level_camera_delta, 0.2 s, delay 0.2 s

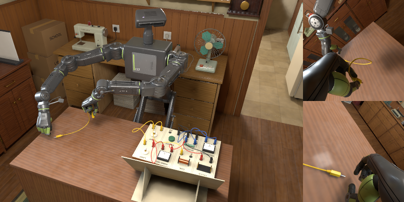R -589 1012 1084, -1 100 1, 20 1 -98, 12, tips 17 28 106, 17 67 108, 6 44 74, -10 40 66, -22 39 59. L -329 890 1122, 6 100 -6, 95 -7 -30, 0, tips 15 -37 124, 16 -58 125, 7 -44 63, -10 -42 56, -22 -41 51. Base. Camera 1827, 1 58 82, 100 -1 0

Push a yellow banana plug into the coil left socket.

R500500500500500500501i500500500m500500499r500500500l500500500 L499499500507485506500t503478491i504521491m500500500r500501500l501500500 B500500500
